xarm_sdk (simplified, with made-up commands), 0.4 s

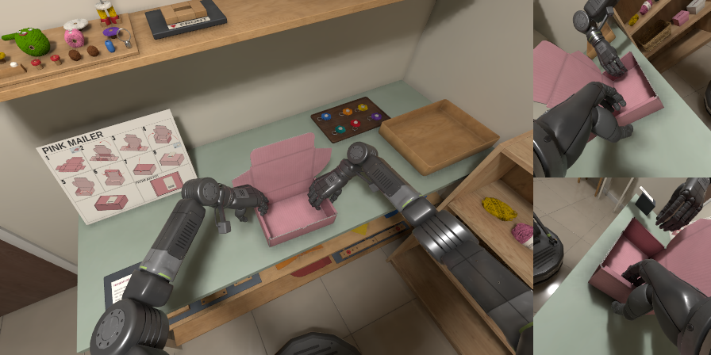R 566 -160 854, -1 2 -100, -10 99 2, 37, tips 15 21 124, 21 72 125, 4 73 125, -13 73 122, -27 76 109. L 551 95 939, 1 -5 -100, -16 99 -5, 39, tips 15 -20 124, 21 -74 125, 4 -74 125, -12 -75 122, -28 -77 109. Base. Camera 169 130 1640, 58 -13 -80, -28 -96 -4
right.set_servo_cartesian([566.2, -160.0, 854.1, 178.7, -0.3, -174.1])
right.set_gripper_position(325)
right.move_thumb(14.6, 20.9, 123.9)
right.move_index(20.8, 72.5, 124.9)
right.move_middle(3.7, 72.8, 125.1)
right.move_ring(-12.7, 73.1, 121.9)
right.move_little(-27.0, 75.6, 109.2)
left.set_servo_cartesian([551.4, 94.8, 939.5, -177.0, 0.3, -170.8])
left.set_gripper_position(347)
left.move_thumb(14.8, -19.7, 124.3)
left.move_index(21.1, -73.9, 125.2)
left.move_middle(3.7, -73.9, 125.4)
left.move_ring(-12.0, -75.4, 121.7)
left.move_little(-27.6, -77.2, 109.0)
base.move(0.0, 0.0, 0.0)

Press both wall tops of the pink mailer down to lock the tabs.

right.set_servo_cartesian([566.6, -159.7, 891.4, 178.7, -0.3, -174.0])
right.set_gripper_position(354)
right.move_thumb(14.7, 19.0, 123.9)
right.move_index(20.8, 74.0, 124.8)
right.move_middle(3.7, 74.4, 125.1)
right.move_ring(-12.7, 74.5, 122.1)
right.move_little(-27.1, 77.0, 109.1)
left.set_servo_cartesian([551.4, 94.8, 939.4, -176.9, 0.3, -170.8])
left.set_gripper_position(348)
left.move_thumb(14.9, -19.4, 124.3)
left.move_index(21.1, -73.8, 125.3)
left.move_middle(3.8, -74.1, 125.4)
left.move_ring(-12.1, -75.8, 121.7)
left.move_little(-27.7, -77.3, 109.1)
base.move(0.0, 0.1, 0.0)
